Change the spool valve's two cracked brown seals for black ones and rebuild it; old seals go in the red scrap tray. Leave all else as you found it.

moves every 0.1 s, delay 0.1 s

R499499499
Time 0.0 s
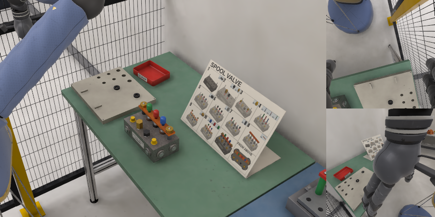C539 R364721612500600500475500597152t500408677i515590678m485590678e439625536

hold
R500499498 B501500502
R501499497500501500500 B501500504
R503499497 B501500506
R503499496500502500500 B502500508
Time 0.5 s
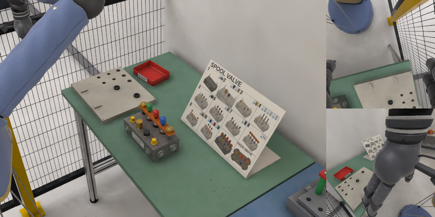C539 R364721612500600500475500597152t500408677i515590678m485590678e440625536

R503499496 B503500509
R504499495500502500500 B504500511
R506499494500503500500 B504500513
R506499494500503500500 B504500515
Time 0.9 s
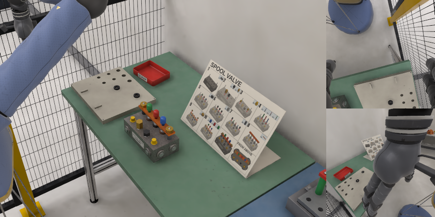C539 R364721611500600500475500597152t500408677i515590678m485590678e443625539

R506499494500503500500 B505500516
R507499493500503499500 B505500517
R508499492500504499500 B506500518
R508499491500504500500 B506500520
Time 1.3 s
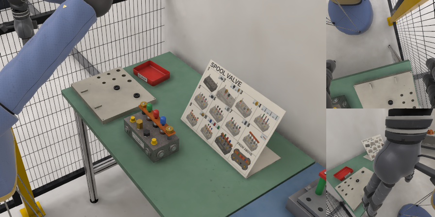C539 R364721612500600500475500597152t500408677i515590678m485590678e446626543

R509499491500504500500 B506500521
R509499491500504500500 B507500522
R509499491500505500500 B507500523
R510499491500505500500 B507500523
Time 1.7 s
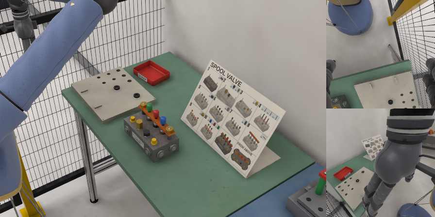C539 R363721611500600500475500597152t500408677i515590678m485590678e450627549

R510499490500504500500 B507500523
R510499490499504500500 B507500524
R510499491499505500500 B507500524
R510499491500505499500 B507500524
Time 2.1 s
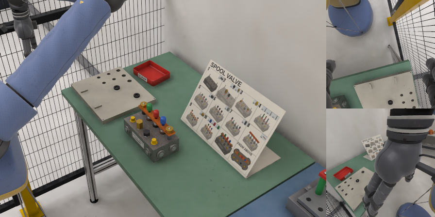C539 R363721611500600500475500597152t500408677i515590678m485590678e454628555

R511499490500505499500e512499489 B507501524
R510499490500505500500e512499489 B507501524
R509499491500504500500e512500489 B507500524
R509500491500504500500e512501490 B507500523
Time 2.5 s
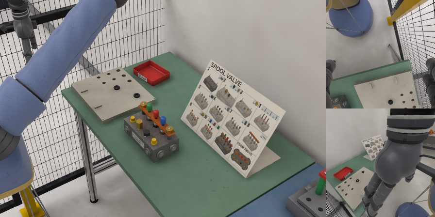C539 R363721612500600500475500597152t500408677i515590678m485590678e458627562

R509499491499504500500 B507500522
R509499492499504500500 B507500521
R509500492500504500500 B506500520
R508499492500504500500 B506500519
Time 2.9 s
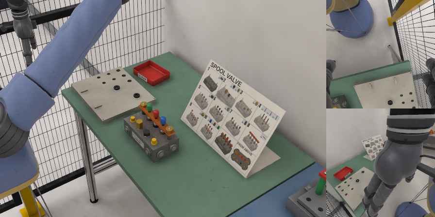C539 R363721612500600500474500597152t500408677i515590678m485590678e461628568

R507498493500504500500 B505500518
R506499494500503500500e508498492 B505500516
R505500494500503499500 B505500515
R505499495 B504500514
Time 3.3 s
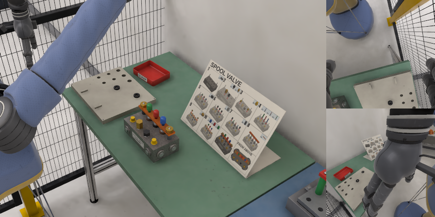C539 R363721612500600500475500597152t500408677i515590678m485590678e462627573

R504499496499502500500 B503500512
R503499496500502500500 B503500510
R503500496500502500500 B503500508
R502499497 B502500506
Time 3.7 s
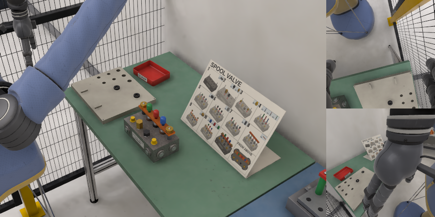C539 R363721612500600500474500597152t500408677i515590678m485590678e464627576

R501499499500501500500 B501500504
R499499499 B501500503
hold
hold
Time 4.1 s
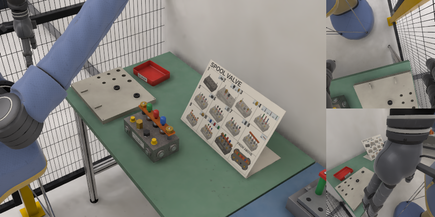C539 R363721612500600500474500597152t500408677i515590678m485590678e464627577

hold
R504501498500497500500t500506500i500494500m500494500e506496493
R512502496500494500500t500512500i500488500m500488500e511490485
R522504494500490500500t500511500i500489500m500489500e516479473
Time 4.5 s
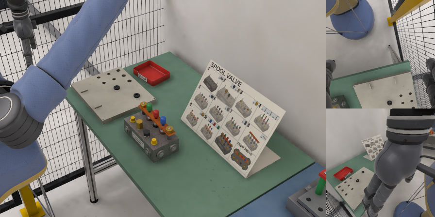C539 R364721611500600500471500596152t500412677i515586679m485586679e466625575

R530506492500486500500t500510499i500490499m500490499e518469461
R536507491500483500500t500507499i500490499m500490499e517461452
R539508490500482500500t500506500i500489500m500489500e514461450
R540507490500482500500t500506500i500488500m500488500e520477456
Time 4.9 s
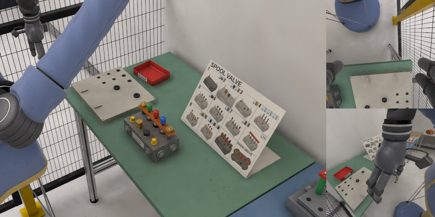C539 R378725608501600500451500587124t500425676i515572678m485572678e471609556

R540507490500481500500t500507500i500487500m500487500e527496465
R541508491500481500500t500508500i500488500m500488500e530506470
R541509491500482500500t500508500i500488500m500488500e529507471
R539509490500482500500t500508500i500488500m500488500e526507472
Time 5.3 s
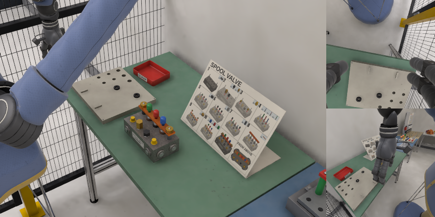C539 R397729604500600500428500570102t500433677i515557678m485557678e483609542

R538508490500482499500t500509500i500488500m500488500
R539508490500481499500t500509500i500488500m500488500
R539508490500481499500t500510500i500488500m500488500
R540508490500482499500t500509500i500488500m500488500
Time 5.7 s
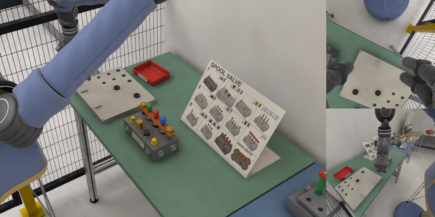C539 R414733599499600500412499547077t500443677i515543678m485543678e494613529

R540508491500482499500t500511500i500488500m500488500e519507469
R539508491500481499500t500512500i500488500m500488500e517506469
R539508490500481499500t500512500i500495500m500495500e517508470
R539508490500482499500t500512500i500495500m500495500e516510470
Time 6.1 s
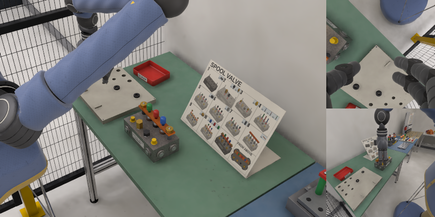C539 R432737595499600500402499520050t500457677i515529678m485529678e502616516

R540508491500482499500t500512500i500497500m500497500e515510470
R540508491500481498500i500499500m500499500
R540508490500481498500t500508498i500492498m500492498
R539508490500481499500t500503500i500499500m500499500
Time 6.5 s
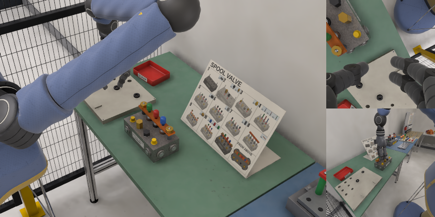C539 R451741591499600500400499491034t500469677i515526678m485526678e508621503

R539507490501481499500t500507498i500495499m500495499e512510471
R540508490500482499500t500515495i500490497m500490497e510508473
R539508490500482499500t500501500i500499500m500499500e508509475
R537508492500483499500t500496502i500504501m500504501e508510477
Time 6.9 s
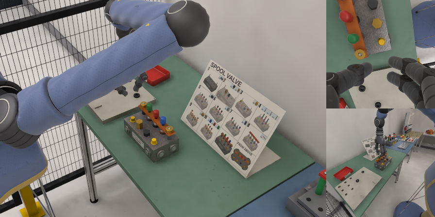C539 R469745586499600500407499464015t500481673i515518676m485518676e513624492

R532506492500484499500e506508480
R524504494500488499500
R515502496500493499500
R506500499500497499500
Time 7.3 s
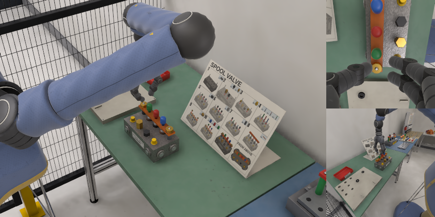C539 R482748583499600500416499445028t500474676i515524678m485524678e514627485

R501499500500499499500
hold
hold
hold
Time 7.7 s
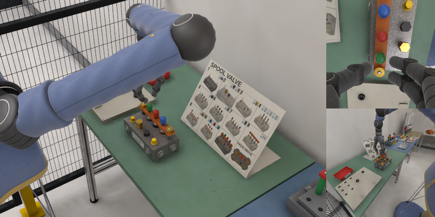C539 R483748583500600500417500444028t500474676i515524678m485524678e514627485

hold
R497498500
R496497501
hold
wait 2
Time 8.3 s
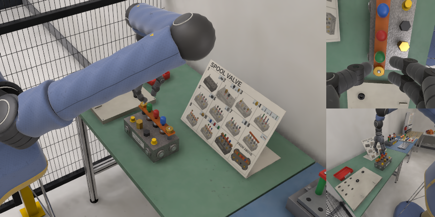C539 R483748583500600500417500444028t500474676i515524678m485524678e514627485

R502505499
R505513499
R503523499
R500528500e508516506
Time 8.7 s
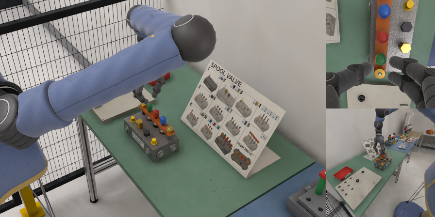C539 R484752583499600500417499444028t500474676i515524678m485524678e516631486

R499523500
R498515500
R498506500
R498501500
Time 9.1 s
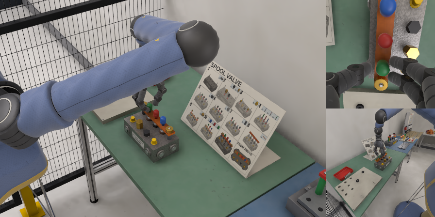C539 R484762583499600500417499444028t500474676i515524678m485524678e518634488

hold
Rt500504500i500497500m500497500
Ri500496500m500496500
Rt500505500
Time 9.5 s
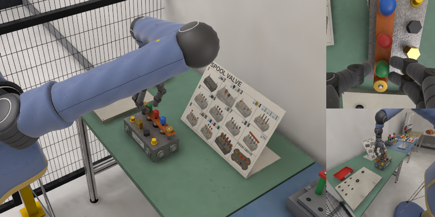C539 R484762583500600500417500444025t500475676i515523678m485523678e518634488

Rt500505500i500496500m500496500
Rt500504500i500496500m500496500
Rt500504500i500496500m500496500
Rt500499500i500496500m500496500
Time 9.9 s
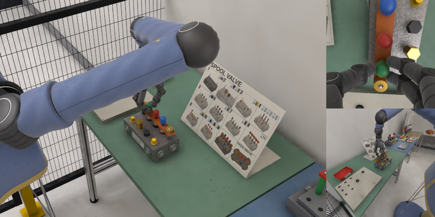C539 R484762583500600500417500444016t500480677i515519678m485519678e518634488

Rt500505498i500497499m500497499
Rt500518492i500487495m500488495
Rt500530485i500479491m500480491
Rt500532482i500476488m500477489
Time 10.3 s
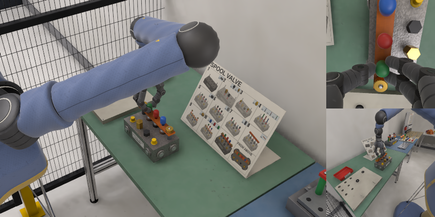C539 R484762583500600500417500444011t500483676i515517678m485516677e518634488

R499495500t500531483i500475488m500476489
R499492500t500530484
R498491500
R498491500
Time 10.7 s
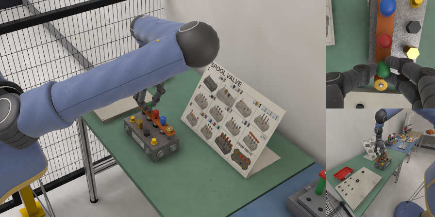C539 R484760582500600500417500444010t500484675i515517677m485516677e518633488

R499486500500500499500
R499481500
R498481500
R498484500e497493495
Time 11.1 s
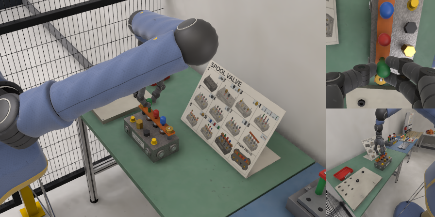C539 R484753582500600500417500444010t500484675i515517677m485516677e516630486

Re498495497
R499496501
hold
hold
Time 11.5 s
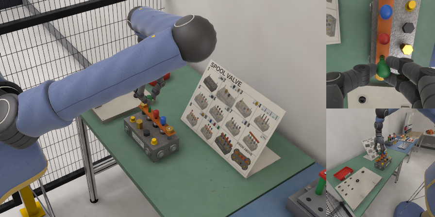C539 R485751583500600500417500444010t500484675i515517677m485516677e515628486

R493501505t500527486i500477490m500478491
R487504512t500522490i500481492m500482493
R478509522500500500500t500519491i500483493m500485494
R471513530t500517493i500485494m500487495e497506540
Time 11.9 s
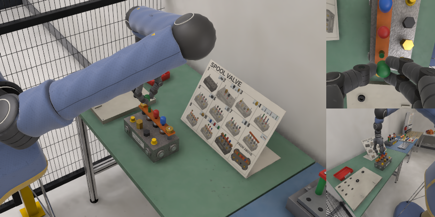C539 R480753588500600500417500444010t500484675i515517677m485516677e515629493

R466518534t500515494i500486495m500488496e495508547
R465522536t500514495i500487495m500489496e495512550
R466526535t500513494i500488495m500490496e495518550
R468530533t500513495i500488496e495521548
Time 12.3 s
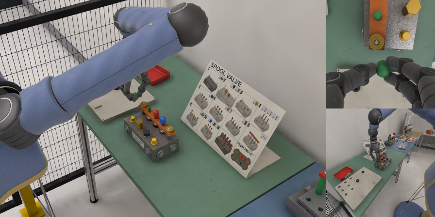C539 R466763603500600499417500444011t500483676i515517677m485516677e512633516

R471531529i500489496m500491497e494523544
R474528526t500512495e494522538
R480521520e496518527
R487512513e499513515
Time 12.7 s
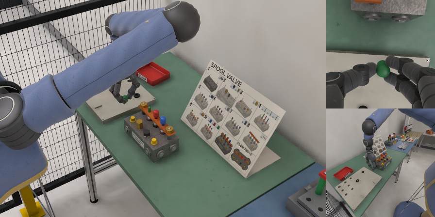C539 R455776614500600499417500444011t500483676i515517678m485516677e508641534

R493505505e500507506
Re501503500
hold
R499499500
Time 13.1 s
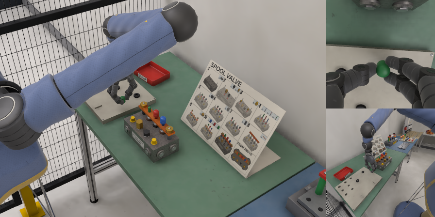C539 R454777616500600500417500444011t500483676i515517678m485516677e508643536

hold
hold
R499504500t500511496
R499511500
R499517500
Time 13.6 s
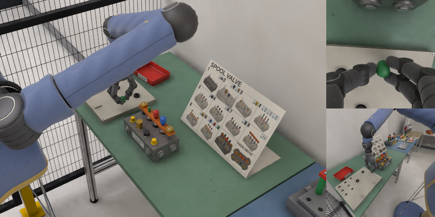C539 R454779616500600500417500444011t500483676i515517678m485516677e508644536

R499519501m500492497
R499516501
R498510500t500509497i500492497m500494498e502507502
Rt500503499i500497499m500498499e501504501
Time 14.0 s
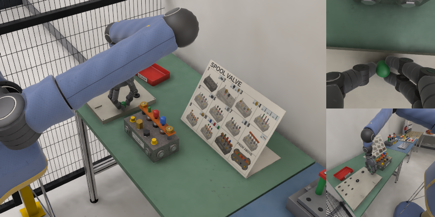C539 R454787616500600500417500444012t500483676i515517678m485516677e509649539

Rt500499500i500501500m500501500
Rt500498500i500502500m500502500
R499500500t500497500i500503500m500503500
Ri500503500m500503500
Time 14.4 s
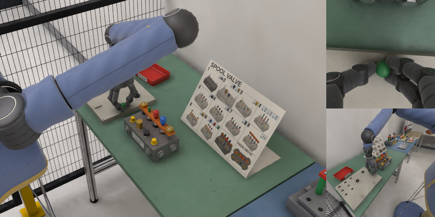C539 R454787616500600500417500444015t500481676i515519678m485518677e509649539

Rt500497500m500503500
Ri500502500
Ri500502500
Rt500498500
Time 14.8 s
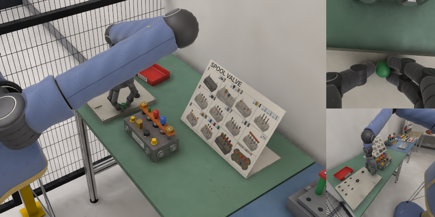C539 R454787616500600500417500444021t500478676i515522677m485521677e509649539

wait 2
Ri500502501
R499498500t500497501i500503501m500501500
R499492500i500504501
R499484499t500499500i500502500
R501472496i500499500m500501500e500482487
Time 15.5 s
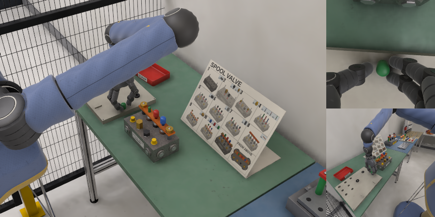C539 R454784616500600500417500444025t500475676i515525678m485522677e509647537

R506463492t500498500i500501500m500503501e501476479
R515461481i500501500e506476465
R523465471i500501500e510480455
R529467467e511482449
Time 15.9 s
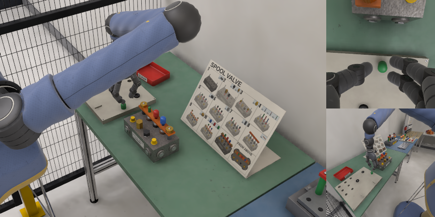C539 R461769608500600501417501444028t500474676i515525678m485524678e511637523

R528468467m500501500e510484449
R528471466e508486449
R530475464e507490448
R532481462e507495446
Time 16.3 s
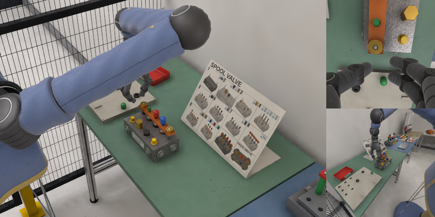C539 R474757593500600501417501444029t500474676i515525678m485525678e514630500

R533487460e507500447
R532491463e506503451
R528493467e504504456
R520495476e502503469
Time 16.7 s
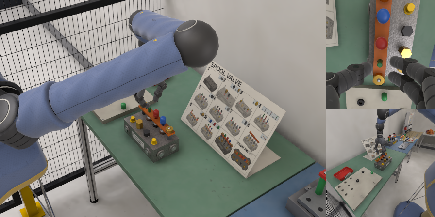C539 R488753576500600501417500444029t500474676i515525678m485525678e517630478

R512496485e501502481
R505497493
hold
hold
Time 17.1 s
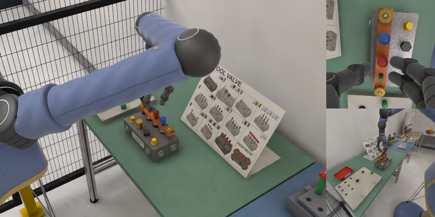C539 R492752572500600500417500444029t500474676i515525678m485525678e517631473

hold
R498504500
R498510500
R499516500
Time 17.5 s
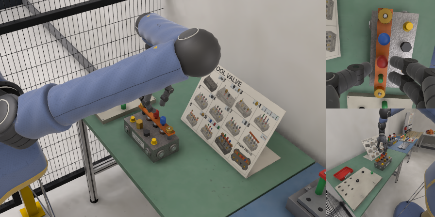C539 R491754572500600500417500444029t500474676i515525678m485525678e517632474

R499519500
R498516500
R498510500
R498504500
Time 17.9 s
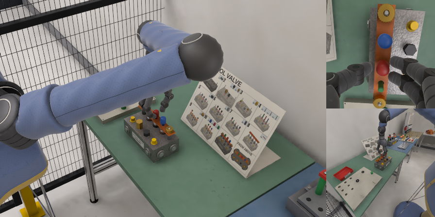C539 R492761572500600500417500444029t500474676i515525678m485525678e519636475

hold
hold
Rt500504500i500495500m500495500
hold
Rt500505500i500495500m500495500
